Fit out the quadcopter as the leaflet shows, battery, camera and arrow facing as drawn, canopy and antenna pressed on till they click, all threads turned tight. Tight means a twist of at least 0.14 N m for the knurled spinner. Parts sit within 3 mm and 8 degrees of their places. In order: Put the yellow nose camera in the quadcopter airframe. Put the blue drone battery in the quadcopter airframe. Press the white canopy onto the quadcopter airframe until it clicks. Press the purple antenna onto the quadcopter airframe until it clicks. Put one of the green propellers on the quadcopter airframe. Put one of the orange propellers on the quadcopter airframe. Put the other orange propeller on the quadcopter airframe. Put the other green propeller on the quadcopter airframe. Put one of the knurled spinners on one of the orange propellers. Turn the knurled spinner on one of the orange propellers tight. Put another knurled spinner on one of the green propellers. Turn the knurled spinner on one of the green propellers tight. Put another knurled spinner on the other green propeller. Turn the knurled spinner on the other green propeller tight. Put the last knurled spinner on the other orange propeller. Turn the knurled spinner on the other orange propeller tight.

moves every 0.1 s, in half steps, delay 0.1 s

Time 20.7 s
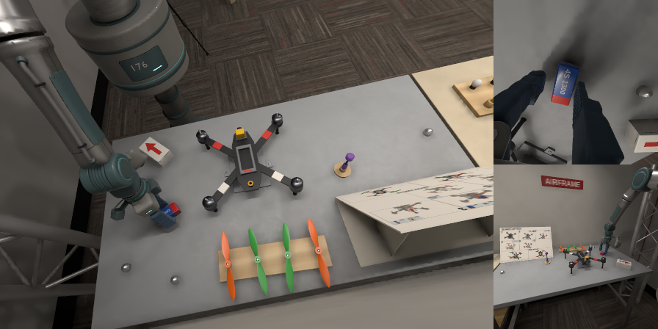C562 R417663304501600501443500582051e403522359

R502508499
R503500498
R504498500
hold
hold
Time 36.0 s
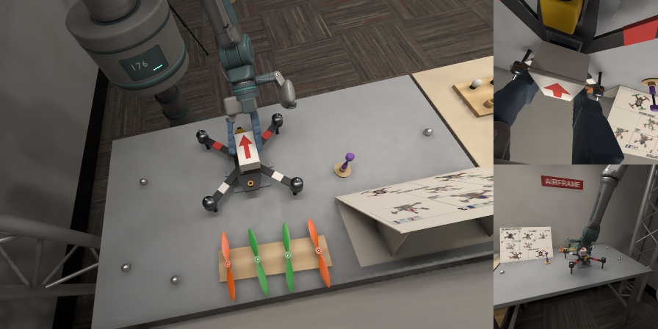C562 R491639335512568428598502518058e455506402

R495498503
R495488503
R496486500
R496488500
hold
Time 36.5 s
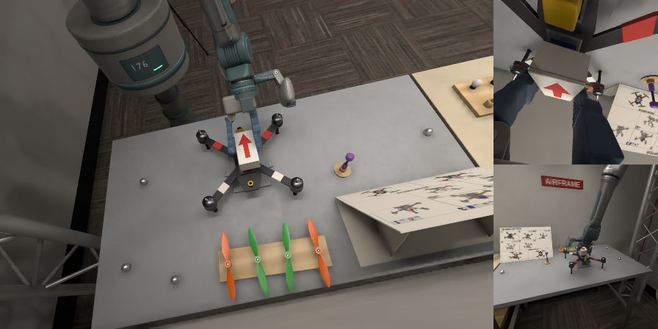C562 R491638335513568428598500518058e454505402

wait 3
R496496500
R495496499
hold
R496498500
hold
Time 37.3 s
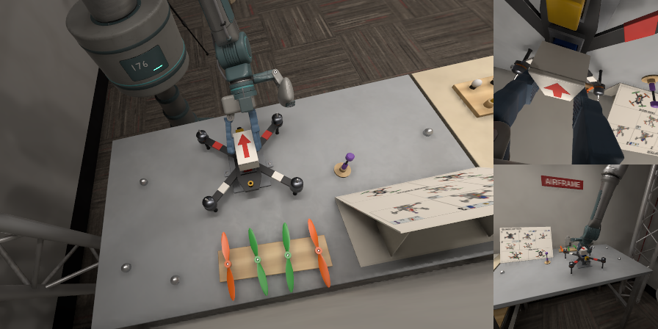C562 R490637335513568428598500518058e454504402

hold
R490514499
R485528498
R489526497
R496512500
R498504504
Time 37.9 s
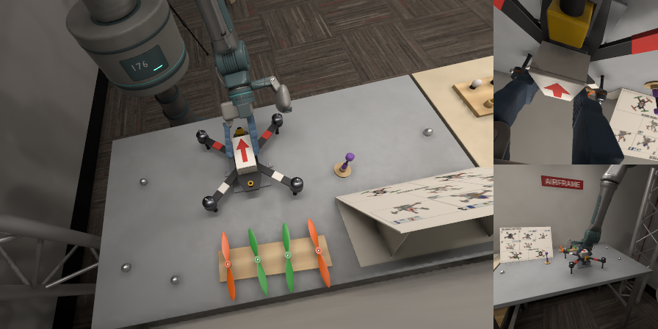C562 R488643334513568428598500518058e454508400

R499504503
R498508501
R497510499
R496508500
R497506502
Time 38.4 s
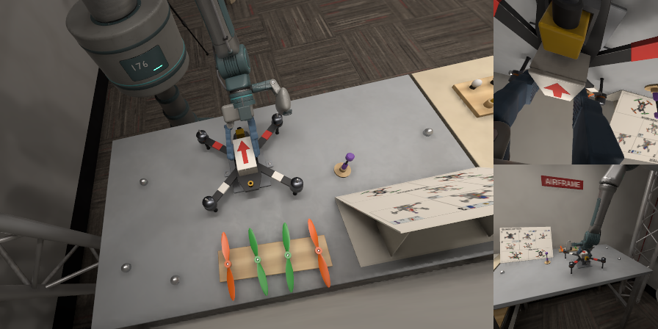C562 R488645335513568428598500518058e455510399

hold
R498500501
R498500501502500499500
hold
hold
R498504501
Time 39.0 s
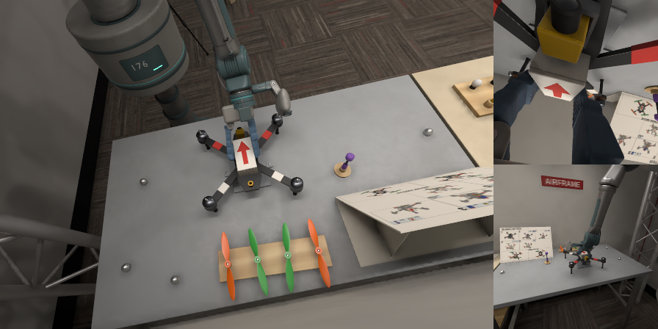C562 R488646335513569428598500518058e456511399

R498508501
R498512501
R497516499
R496518500
R497518502
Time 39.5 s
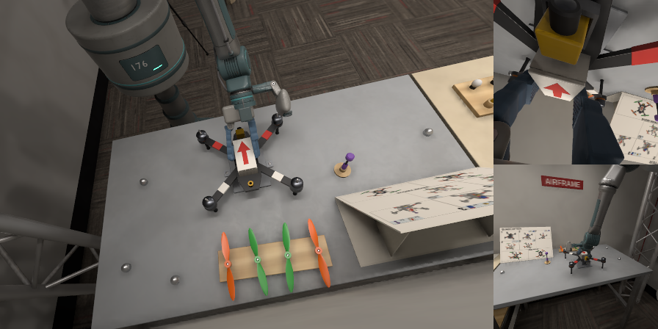C562 R488646335513568428598501518058e456512399

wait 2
R497510502
R497504502
R497496502
R497492502
R497490502
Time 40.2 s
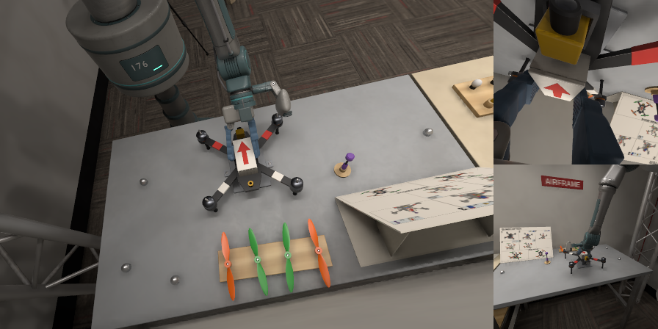C562 R488646335513568428598501518058e456512399

hold
hold
R499494503501500497510
R501496502
R504496502
hold
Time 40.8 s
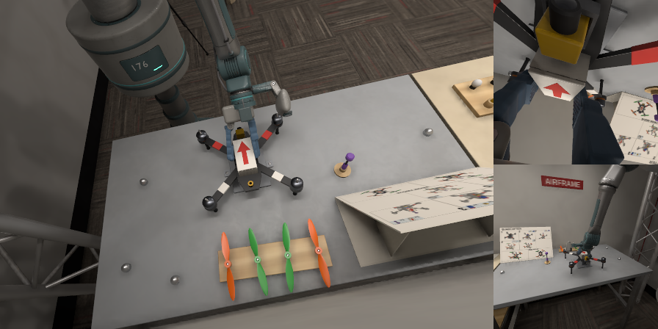C562 R489646335513568428598501518065e456511399

R498500501
hold
hold
hold
R495482508
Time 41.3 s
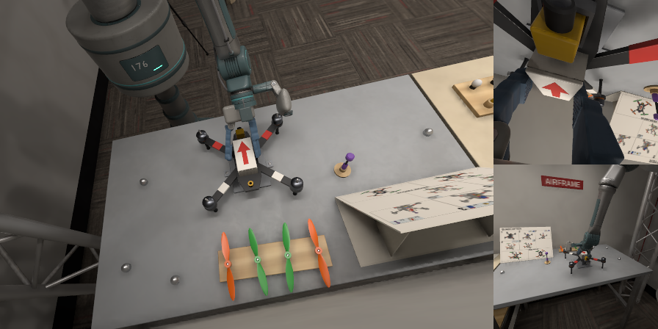C562 R489646335513569428598500518068e456511399

R495464515
R498444524
R503434528500498500500
R525440522498492501500
R554456512497488499471
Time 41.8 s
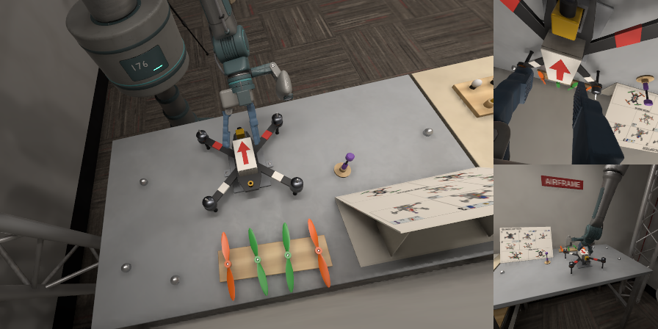C562 R490634340515568428598500520068e453502404

R584474501497482499500
R603484496495476499500
R611490494493472497500
R612492493493472497500
R611494494495472496500
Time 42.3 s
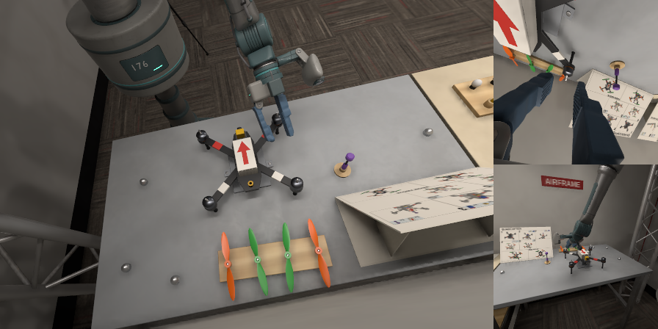C562 R516629339529565430592500539039e457503408

R611494494495472496500
R610494492495472496500
R609498491495472496500
R596510489495474496500
R576522487497480495500
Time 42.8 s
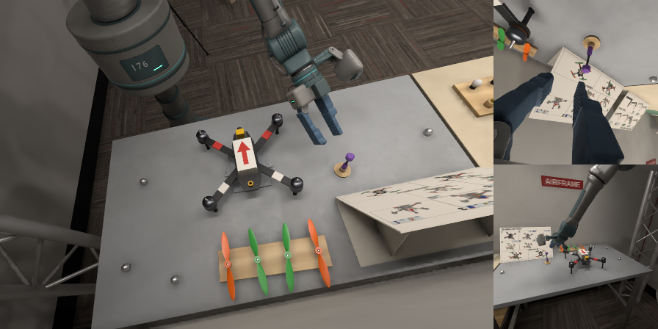C562 R546629337547562437580501560039e463514408

R550530486498488497500
R528532485499492498500
R513526490
R503514493
R499504498
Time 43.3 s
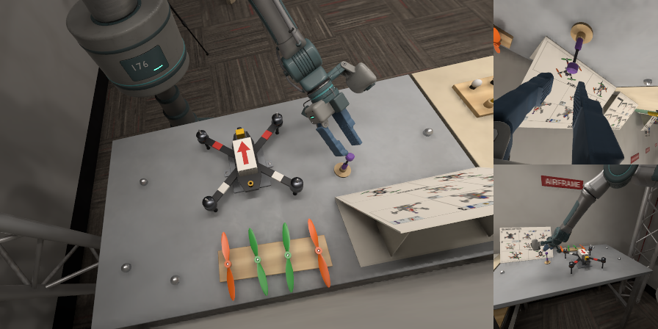C562 R557637333553560440575500567039e466528405

hold
hold
hold
R500510496
R502522492502500499500
R505530490
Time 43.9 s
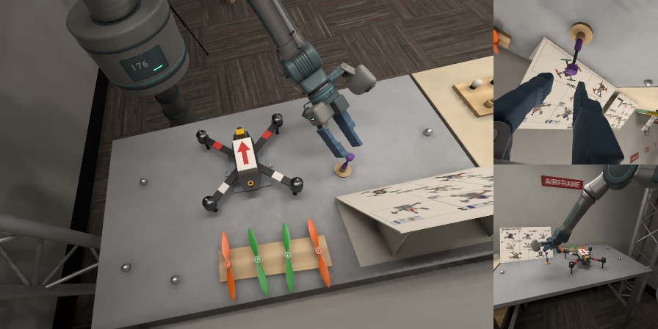C562 R558639333553560440574500567039e466530404

R505528490
R504524491499500498500
R502516492
R499508494
R495500496
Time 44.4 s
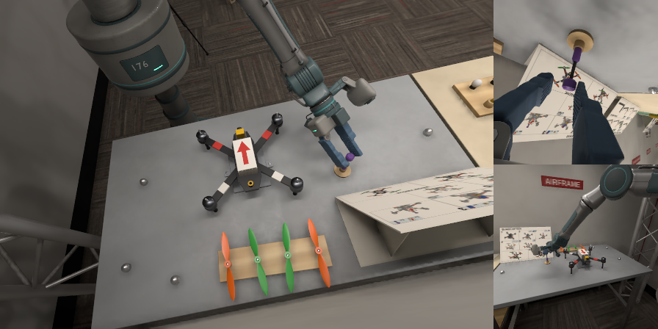C562 R560647330553560441575499567039e467540403

R492498498
hold
R497496502
R497496502500500500461
R497496502
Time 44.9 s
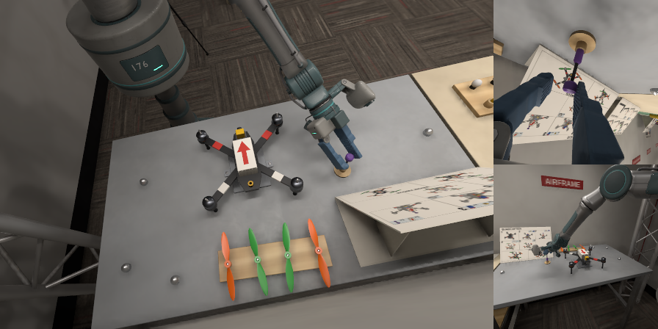C562 R559647329554560441575499567039e467540402

hold
hold
hold
hold
hold
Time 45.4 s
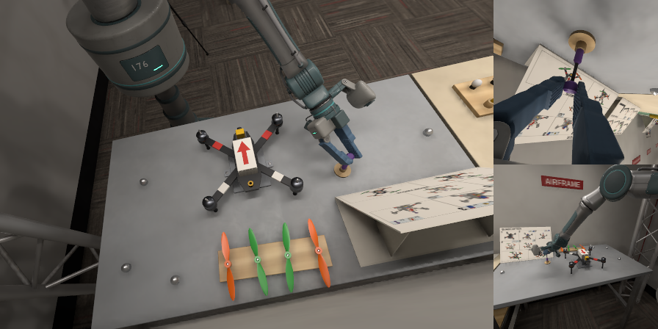C562 R559647329554560441575499567020e467540402

hold
R497484502
R496472500
R491456501
R483446499500502500500
R464440494500504500500
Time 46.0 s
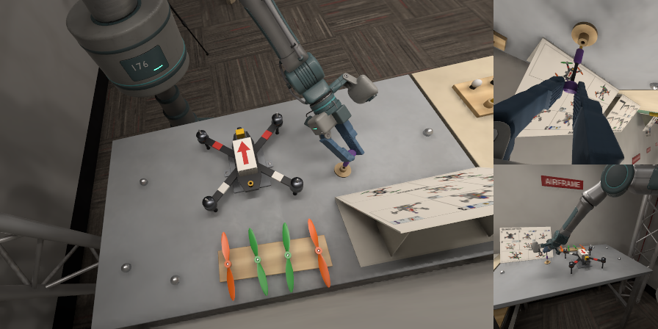C562 R559641329554560441575499567020e466536402

R439442488500508500500
R414452482500510500500
R399464476500512500500
R394472475500514500500
R394474475501514502500
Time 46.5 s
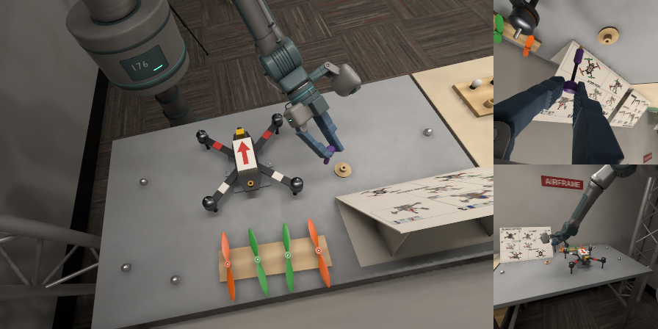C562 R540629325549560437579499561020e459517400

R392474476501514502500
R392474476498514501500
R394474475498514501500
R394476475501514502500
R395478477501514502500
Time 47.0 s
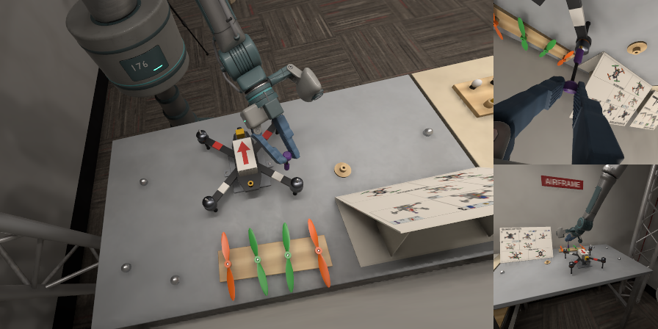C562 R512622318541560431586499551020e448503396

R399484476498512501500
R415498479498510501500
R434514484500508500500
R460528491
R479536496
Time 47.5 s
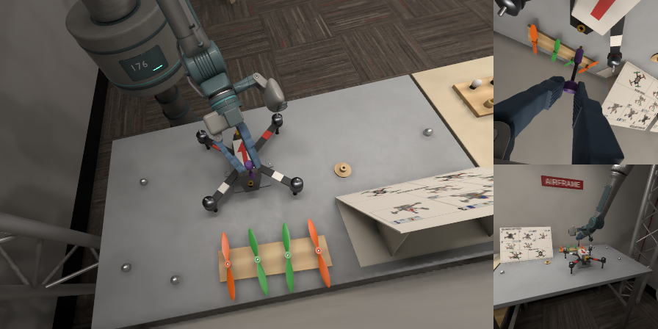C562 R490622313535560428590499543020e439497391

R491530501500502500500
R497516502
R497506502
R497500502
hold
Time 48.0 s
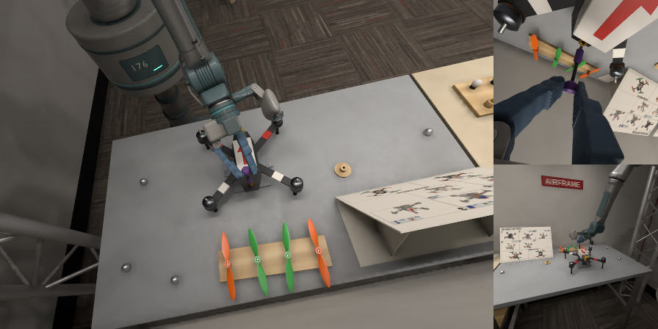C562 R489628313534560428591499542020e440502389

hold
R499500503498500501500
R500502504497500502500
R500504504
R499506503
R498508501
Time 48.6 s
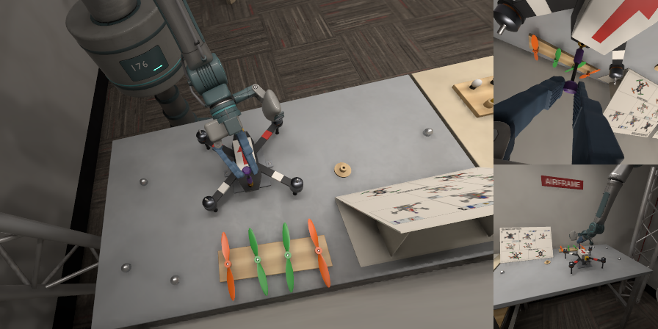C562 R489629313534560427591501542020e441503389

R498510501
R498510501
R498508501
hold
hold
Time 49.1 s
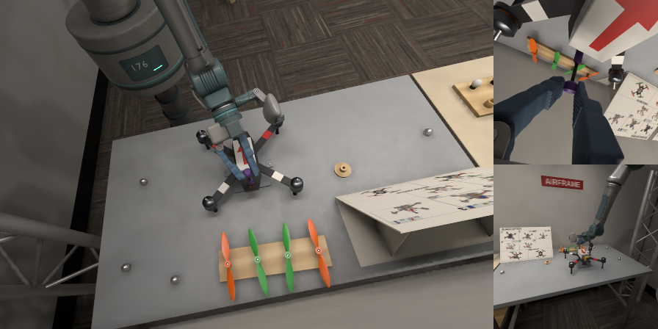C562 R489632313533560427591501542020e442506388

R498504501
R498508501
R498512501
R498516501
R498518501
R498518501
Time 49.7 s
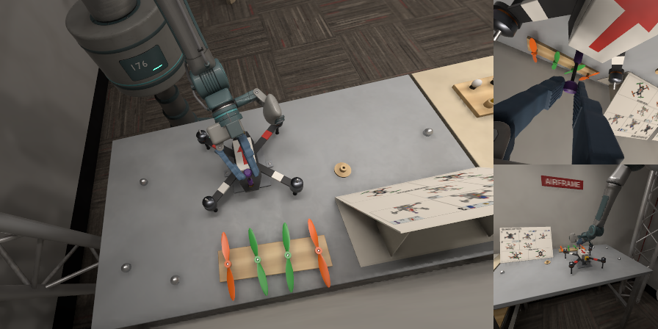C562 R489633313533559426591501542020e443507387

hold
hold
R498510501
R498502501
R498496501
R498492501
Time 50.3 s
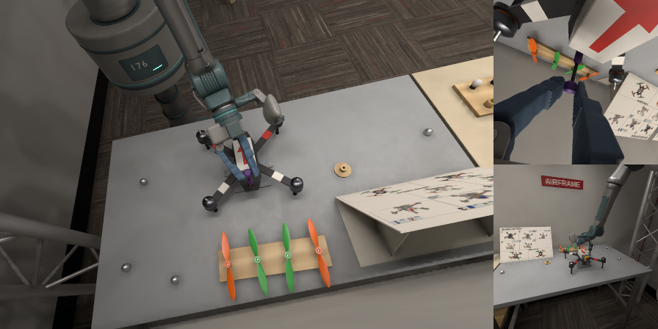C562 R489633313533559427591501542020e443507388

R498490501
hold
hold
R501492502500500500513
R502496503
hold
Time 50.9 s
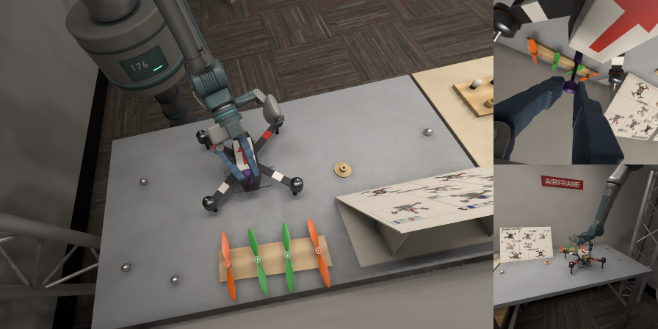C562 R489633313533560427591501542020e442506388

R502498503
hold
hold
hold
hold
R493482509
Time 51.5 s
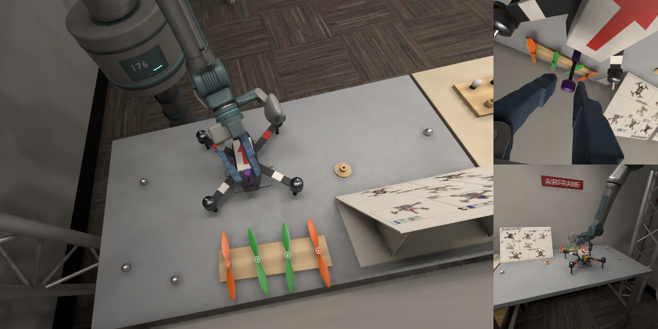C562 R490633313534560427591501542033e443506388

R490464518
R486440527
R484428531
R486422523
R490428506
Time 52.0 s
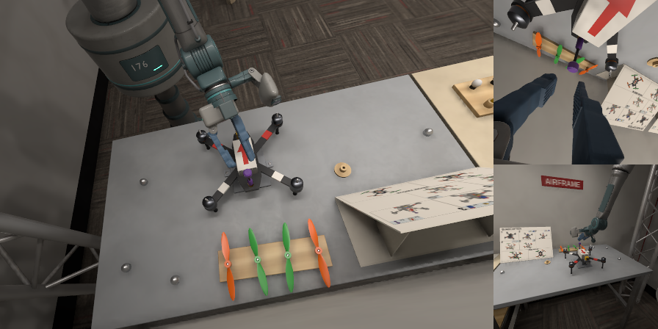C562 R487619319534560427590501543033e439496393

R499444475
R506462445
R513480417
R517494404
R514506398
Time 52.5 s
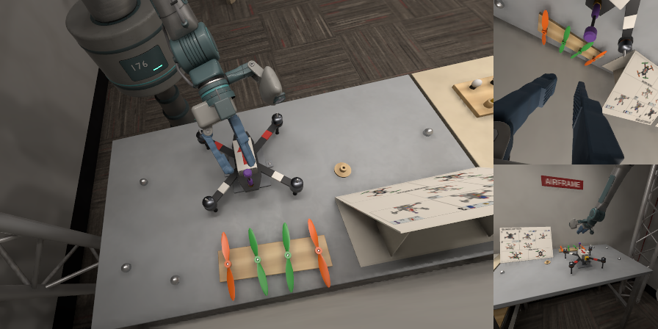C562 R489609306533560427591501542033e434490394

R510520401500502500500
R503540407503506501500
R497560418505510501500
R494576431507514500500
R492586444507516500500
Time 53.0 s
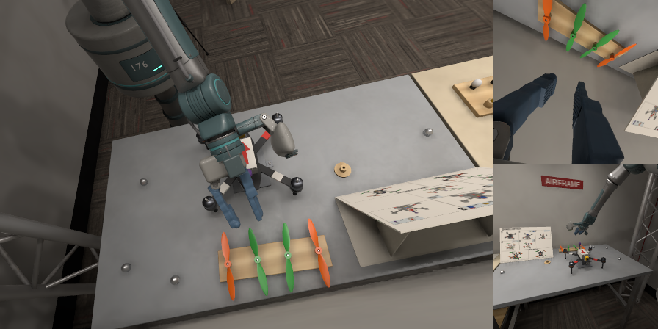C562 R492621280529563428593501537033e435507381

R492588456505514501500
R494586464505512501500
R498580469505510501500
R501574474503508501500
R502560480
